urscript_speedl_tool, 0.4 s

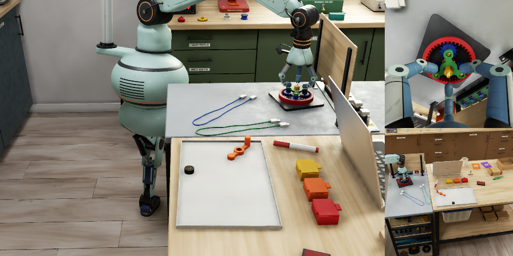R 378 682 1557, 0 100 -1, 97 0 26, 45, tips 0 -31 132, 26 15 133, -26 15 132. Base. Camera 1621, 0 48 88, 100 0 0

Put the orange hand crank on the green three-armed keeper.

speedl(in_tool([0.064, -0.056, -0.072, 0.00, 0.00, 0.00]), a=5)
rq_move(173)
set_thumb([0.000, 0.000, 0.000])
set_index([0.000, 0.000, 0.000])
set_middle([0.000, 0.000, 0.000])
set_base([0.000, 0.000, 0.000])
